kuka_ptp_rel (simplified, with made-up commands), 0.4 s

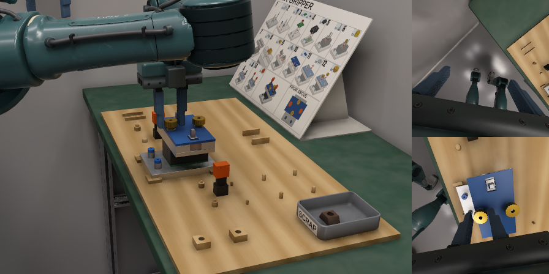R joints 107 62 -107 118 -84 84 -2, 399 -265 109, 0 0 -100, 83 -56 1, 30. L joints 116 35 -98 87 -70 98 -128, 489 169 255, 0 0 -100, 0 -100 0, 110. Torso joints 328. Base. Camera -336 -853 484, 75 52 -40, 57 -82 1

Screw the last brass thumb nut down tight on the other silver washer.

R: PTP_REL {A1 -0.33, A2 0.20, A3 0.48, A4 0.01, A5 0.03, A6 0.07, A7 -51.29}
